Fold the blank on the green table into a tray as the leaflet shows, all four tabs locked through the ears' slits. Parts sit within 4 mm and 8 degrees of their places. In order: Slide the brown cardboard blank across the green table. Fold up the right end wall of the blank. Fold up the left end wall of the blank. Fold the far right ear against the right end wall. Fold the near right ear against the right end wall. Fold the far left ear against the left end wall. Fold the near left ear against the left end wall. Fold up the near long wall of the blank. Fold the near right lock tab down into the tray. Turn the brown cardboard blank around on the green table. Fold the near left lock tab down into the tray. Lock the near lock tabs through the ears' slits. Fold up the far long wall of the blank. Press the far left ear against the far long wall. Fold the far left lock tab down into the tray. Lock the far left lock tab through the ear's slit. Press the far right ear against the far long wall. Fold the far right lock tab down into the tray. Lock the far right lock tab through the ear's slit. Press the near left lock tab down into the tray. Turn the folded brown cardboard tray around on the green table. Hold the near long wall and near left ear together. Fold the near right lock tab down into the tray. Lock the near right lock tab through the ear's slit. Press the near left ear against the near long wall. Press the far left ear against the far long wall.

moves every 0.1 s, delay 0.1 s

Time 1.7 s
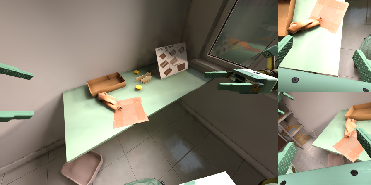C544 R563550320404515523526527593110e619588251 L429544295538579549544531416110e362543231 E489544

R500480500e504475496 L500480500e502479497
R500480500e504475497 L500480500e502479498
R500481500e504475497 L500481500e502480498
R500484501e504475495 L500484501e501481496
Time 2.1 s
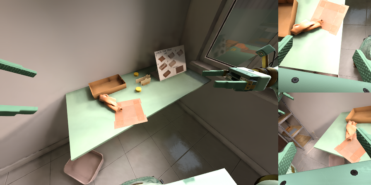C544 R562550323404516523526527593110e621586252 L428544298538579549544531416110e362543233 E489544

R500490501499500500500e503480494 L500490501499500500500e501484495
Re502489496 L499496500
hold
L500500500
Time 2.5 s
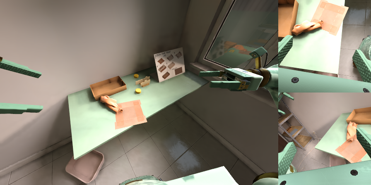C544 R562553325404516523526528592110e621584253 L427547300538579548544530415110e362543234 E489544

hold
hold
hold
R499499500501500501500
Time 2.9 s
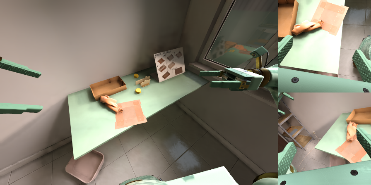C544 R562553325404516523526528592110e622583252 L427546300538579548544530416110e362543234 E489544

R497498502502501502500
R495497504504501503500e499501500
R493496506505501505500e500501499
R491495508507502507500e498503500
